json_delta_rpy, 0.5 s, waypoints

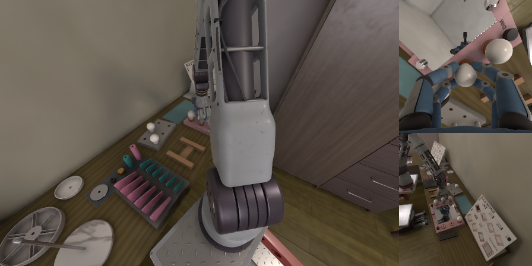R 710 -305 83, 0 0 -100, -91 41 0, 23, tips 19 -19 146, 18 19 146, -18 20 145, -18 -19 146. Base. Camera 296 133 571, 49 -50 -72, -71 -70 0

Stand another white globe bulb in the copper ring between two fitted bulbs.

{"arm": {"position": {"x": -0.1, "y": -0.1, "z": -0.1}, "rotation": {"roll": 0.0, "pitch": 0.1, "yaw": -0.9}, "grip": 0.19, "thumb": {"thumb_x": 0.5, "thumb_y": -0.5, "thumb_z": 0.3}, "index": {"index_x": 0.0, "index_y": 1.2, "index_z": 0.2}, "middle": {"middle_x": 0.0, "middle_y": 1.3, "middle_z": 0.1}, "ring": {"ring_x": 0.0, "ring_y": -1.3, "ring_z": 0.2}}, "base": {"forward": -0.2, "left": 0.0, "turn_left": 0.0}}
